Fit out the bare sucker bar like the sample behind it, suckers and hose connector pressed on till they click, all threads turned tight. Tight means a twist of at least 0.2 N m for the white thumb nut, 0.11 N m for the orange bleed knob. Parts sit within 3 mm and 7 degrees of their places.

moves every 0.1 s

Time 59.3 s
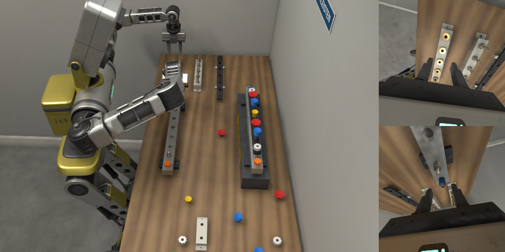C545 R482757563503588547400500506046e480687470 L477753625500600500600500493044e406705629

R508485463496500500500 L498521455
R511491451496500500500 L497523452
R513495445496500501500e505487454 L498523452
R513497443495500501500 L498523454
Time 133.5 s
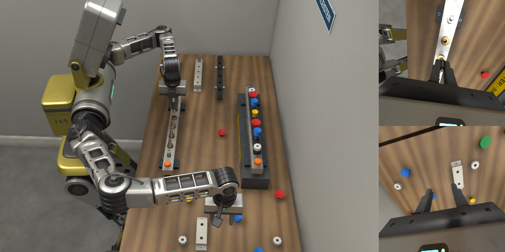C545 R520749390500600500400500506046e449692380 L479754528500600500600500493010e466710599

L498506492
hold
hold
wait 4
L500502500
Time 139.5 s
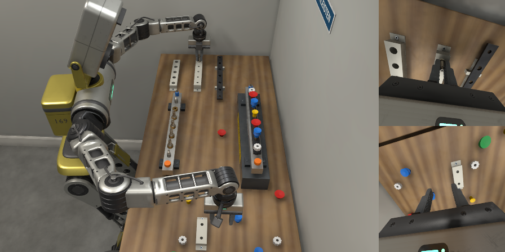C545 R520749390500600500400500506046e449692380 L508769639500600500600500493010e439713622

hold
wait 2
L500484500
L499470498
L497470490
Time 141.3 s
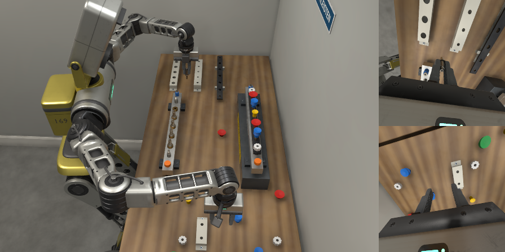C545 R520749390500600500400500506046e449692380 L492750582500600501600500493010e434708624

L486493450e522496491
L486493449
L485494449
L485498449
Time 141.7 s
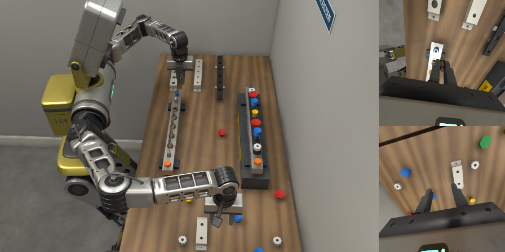C545 R520749390500600500400500506046e449692380 L485747561500600501600500493010e445707618

L486502451
L488510458
L491516468
L495518481
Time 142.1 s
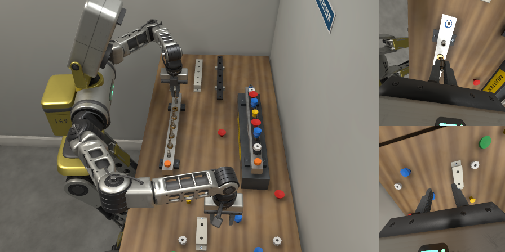C545 R520749390500600500400500506046e449692380 L480751543500600501600500493010e457709609

L498515492
L499509498
hold
hold
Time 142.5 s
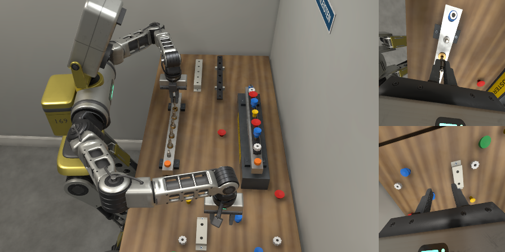C545 R520749390500600500400500506046e449692380 L479755541500600500600500493010e458711608

hold
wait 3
L500502500
L501505500
L500508500
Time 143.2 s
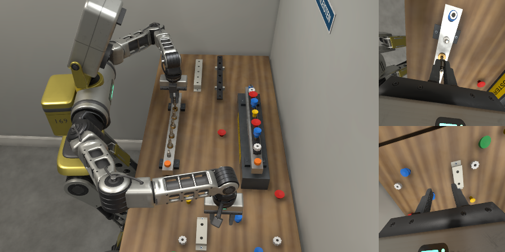C545 R520749390500600500400500506046e449692380 L479756541500600500600500493010e458711608

L500509500
L500510500
L500511500
L500511501
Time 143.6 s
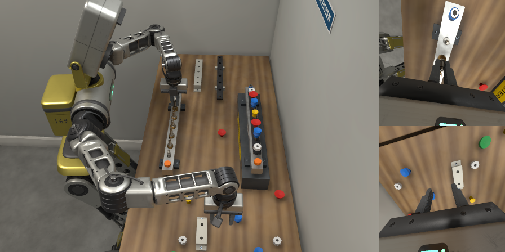C545 R520749390500600500400500506046e449692380 L479761541500600500600500493010e457714609

L500511501
L500507500
hold
hold
L500500500500500500513
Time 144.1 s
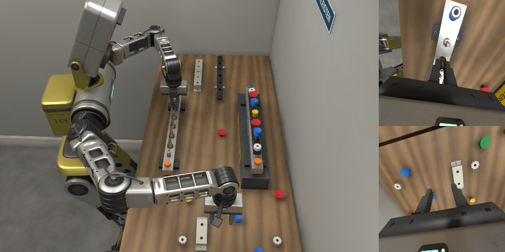C545 R520749390500600500400500506046e449692380 L479763541500600500600500494010e457715609

hold
hold
hold
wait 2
L500485500e501488501
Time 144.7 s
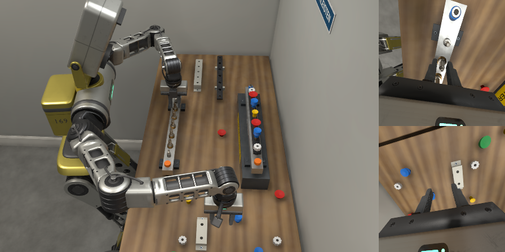C545 R520749390500600500400500506046e449692380 L479763541500600500600500493023e457715609

L501472501500500500525e502484500
L507475508e498489503
L514487518e492494507
L523497530
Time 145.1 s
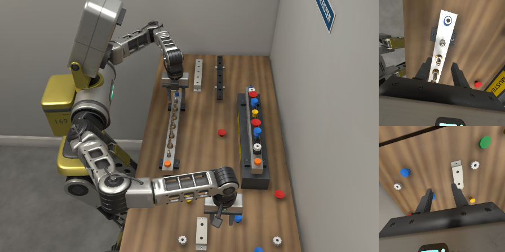C545 R520749390500600500400500506046e449692380 L482754544500600500600500494048e456710610

L529504538
L532508542
L534508543
L534508543
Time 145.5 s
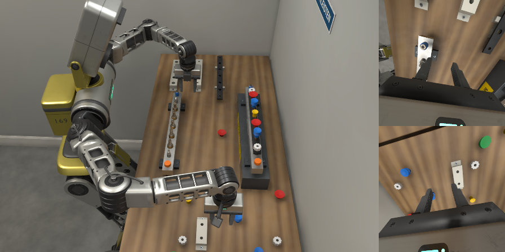C545 R520749390500600500400500506046e449692380 L496756561499600500600501493048e449711615

L534509543
L533509543
L533509543
L534508542
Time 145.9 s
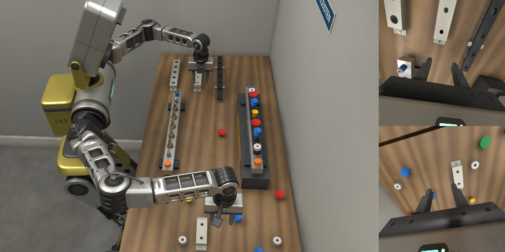C545 R520749390500600500400500506046e449692380 L510760580499600500600501494048e448712616

L534508542
L534509542
L534509542
L533509540
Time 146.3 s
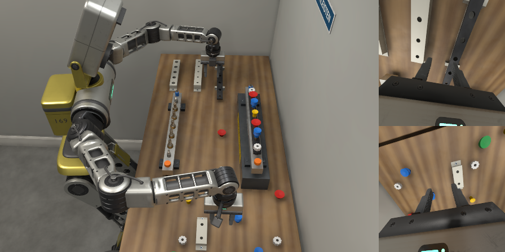C545 R520749390500600500400500506046e449692380 L525764598499600500600501494048e454712612

L530510536
L521511525
L512511513
L505507505
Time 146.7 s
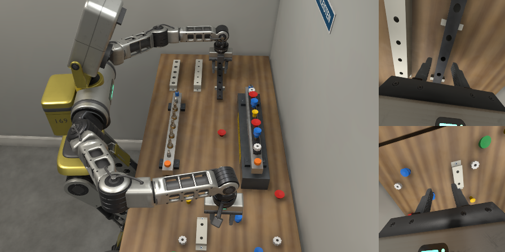C545 R520749390500600500400500506046e449692380 L533768609499600500600501494048e462713604

hold
hold
hold
hold
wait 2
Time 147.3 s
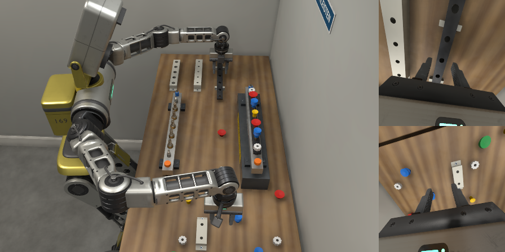C545 R520749390500600500400500506046e449692380 L534769610500600500600500493048e462713604

L501509500
L501517500
L500517500
L500512499
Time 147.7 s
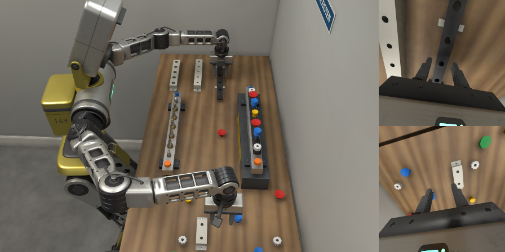C545 R520749390500600500400500506046e449692380 L534774610500600500600500494048e462715603

L500506499
hold
hold
hold
L499500501500500500460
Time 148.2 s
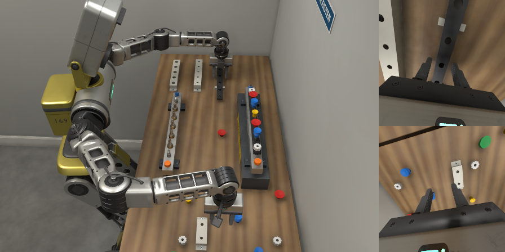C545 R520749390500600500400500506046e449692380 L534776610500600500600500494048e463716603

L499500501500500500460
L500500500500500500467
hold
hold
L500500500
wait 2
L500493500
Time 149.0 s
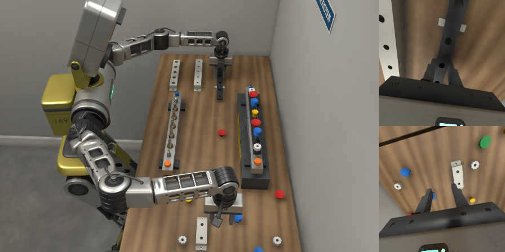C545 R520749390500600500400500506046e449692380 L534776610500600500600500493028e462716603

L499486498
L495481491
L489481481
L482484468
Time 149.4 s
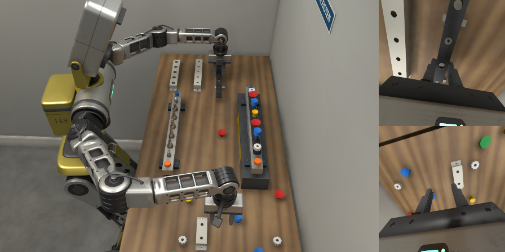C545 R520749390500600500400500506046e449692380 L532769606500600501600500493028e459714607

L475487458
L472489453
L472490452e490495509
L473490451
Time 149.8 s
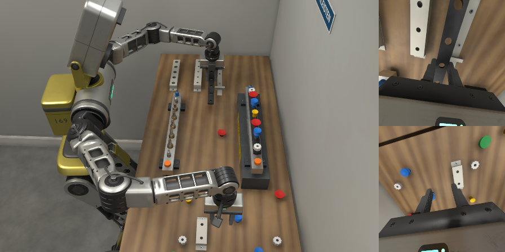C545 R520749390500600500400500506046e449692380 L521764587500600501600500493028e453713612

L472490452
L472490451
L473490451
L473490451
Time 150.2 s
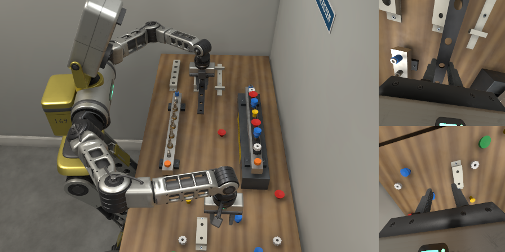C545 R520749390500600500400500506046e449692380 L509760567500600501600500494028e453712612

L473490452
L473490452
L473489452
L473489451
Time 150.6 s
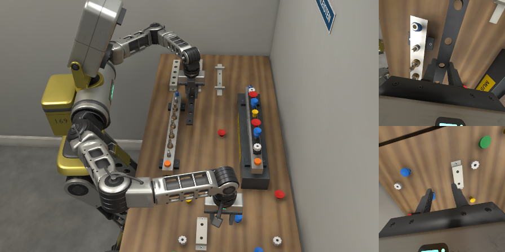C545 R520749390500600500400500506046e449692380 L497756546500600501600500494028e460711607

L472490452
L472490452
L473491453
L475495455e522494466
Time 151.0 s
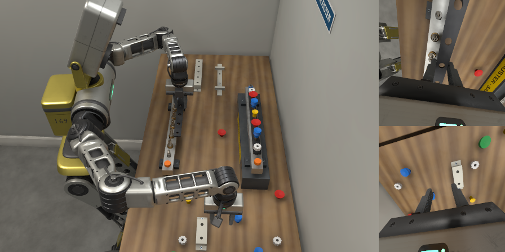C545 R520749390500600500400500506046e449692380 L485752526500600501600500493028e469710595

L477500461
L484505473
L492509486
L497507495
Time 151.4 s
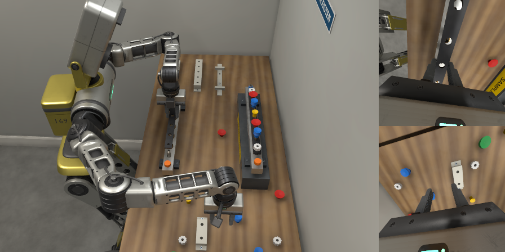C545 R520749390500600500400500506046e449692380 L478754514500600501600500493028e475710585

hold
hold
hold
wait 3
L501502500
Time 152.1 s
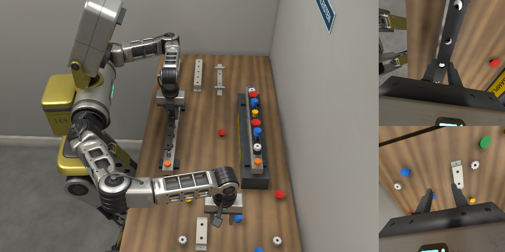C545 R520749390500600500400500506046e449692380 L477754514500600500600500493028e475710585

L501505499
L500508500
L499509500
L500512500
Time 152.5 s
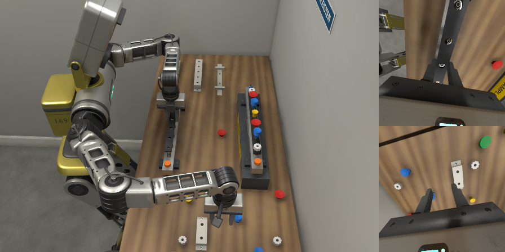C545 R520749390500600500400500506046e449692380 L478758513500600501600500493028e475712585

L500514500
L500515500
L500514500
L500509500
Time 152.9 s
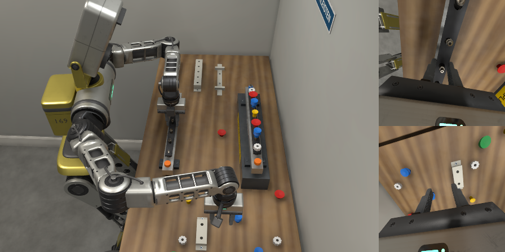C545 R520749390500600500400500506046e449692380 L478764513500600501600500493028e474715585

hold
hold
L500500500500500500511
hold
hold
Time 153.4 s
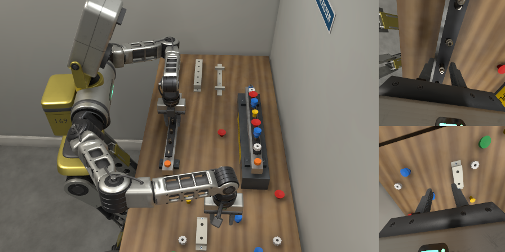C545 R520749390500600500400500506046e449692380 L478764513500600500600500494039e474716585

hold
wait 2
R503501500500503500500 L500495500
R507503500502507500500 L500489502500500500507
R513505500504512499500 L500486510
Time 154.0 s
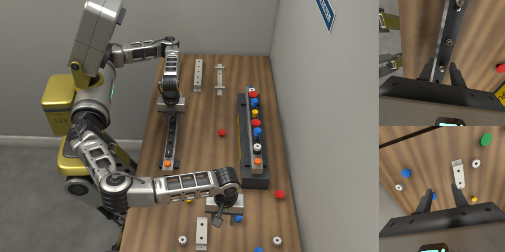C545 R522750390500600502401500511046e450692381 L478762514500600501600500493046e474715585

R517506500505516499500 L501486521
R518506501505517499500 L502488535
R519506501505518498500 L503490546
R519506500505518497500 L503492551
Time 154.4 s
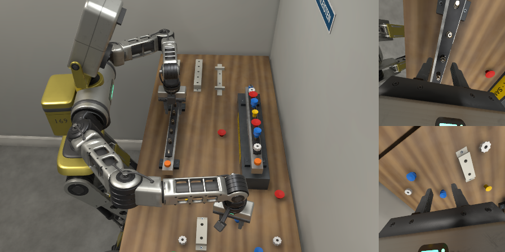C545 R529752390503600509406500535046e455693384 L479757527500600500600500494046e467712598

R519507500505518497500 L503494552
R519507500505518497500 L503494552
R520507500505518497500 L503494553
R520506500504517496500 L503494553
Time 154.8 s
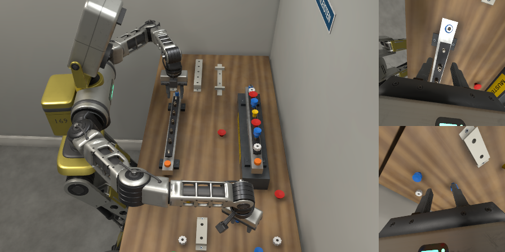C545 R537755390510598515419500559046e460696387 L480754550500600500600500493046e450710615

R520506500504517496500 L503494553
R520506499504518496500 L503494552
R520507499504518496500 L503494552
R520507499503518495500 L504494552
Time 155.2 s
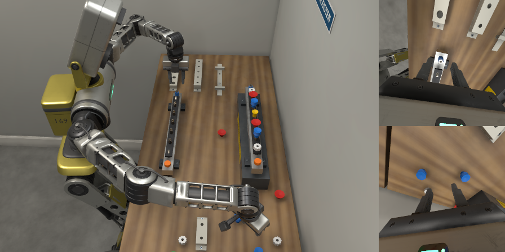C545 R546758390520597517437500578046e464698390 L481752572500600500600500494046e433709624

R520507498503518495500 L503494553
R520506498503517495500 L503494553
R520506498503517494500e507502506 L503494552
R520506499502518494500 L503494552
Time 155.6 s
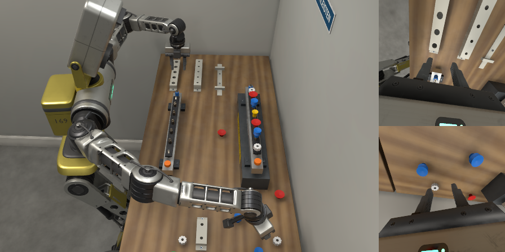C545 R555761389531594514459500591046e467700393 L483749595500600500600500494046e420707628

R519506498501518494500 L503494552
R519507498501517495500 L503496550
R519508497501518494500 L503499545
R519509497501518494500 L502503532
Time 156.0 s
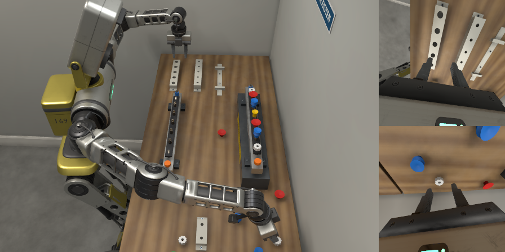C545 R563764388541591506485500599046e470702396 L484747616500600500600500494046e415707628

R516510497501517495500 L501506518
R512509497500513496500 L501505507
R507507499500509497500
R502504499500505498500 L500500500
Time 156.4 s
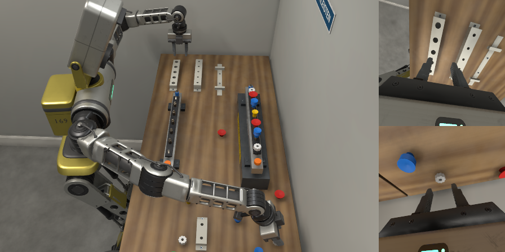C545 R568767387547588498505499600046e472704399 L485749621500600500600500493046e414707629

hold
hold
hold
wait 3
R500512500
